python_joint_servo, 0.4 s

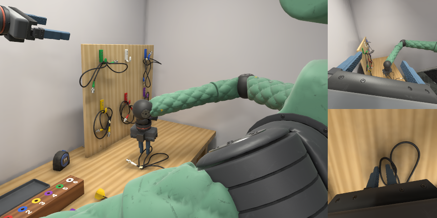R joints 89 39 -101 106 -103 86 131, 764 -150 32, 9 -17 -98, -88 -47 0, 19. L joints 54 40 -8 110 -65 70 -40, 709 244 538, 18 -98 -7, -94 -15 -31, 110. Torso joints 584. Base. Camera -21 514 522, 69 -67 -27, -69 -72 5
right.servo_j([1.556, 0.681, -1.762, 1.852, -1.796, 1.498, 2.279])
right.gripper.move(0.019)
left.servo_j([0.941, 0.706, -0.143, 1.927, -1.130, 1.230, -0.695])
left.gripper.move(0.110)
torso.move(0.584)
base.move(0.000, 0.000, 0.000)

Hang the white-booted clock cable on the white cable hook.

right.servo_j([1.547, 0.726, -1.769, 1.903, -1.813, 1.493, 2.288])
left.servo_j([0.941, 0.706, -0.142, 1.925, -1.129, 1.230, -0.695])
